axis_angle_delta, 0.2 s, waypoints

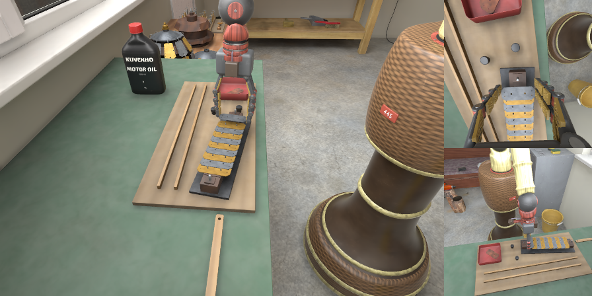R 626 -132 69, 3 5 -100, -88 48 0, 79. Camera 824 507 504, -18 -74 -65, -97 26 -2

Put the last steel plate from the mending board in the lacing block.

position: 0.0 0.0 -0.2; rotation: 0.03 0.12 -0.99 0.5; gripper: 7.5
